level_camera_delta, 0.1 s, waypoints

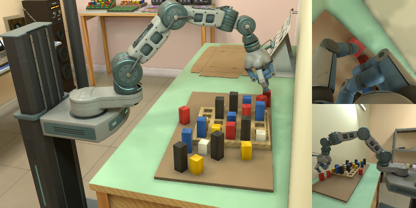R 406 576 1353, 33 94 -9, -26 0 -96, 38, tips 0 -28 158, -16 0 128, 0 28 157, 22 0 96. Base. Camera 1536, -3 42 91, 100 7 0

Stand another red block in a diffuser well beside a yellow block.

R509504519499501496501i496500496m500500501r501500502 B500500500
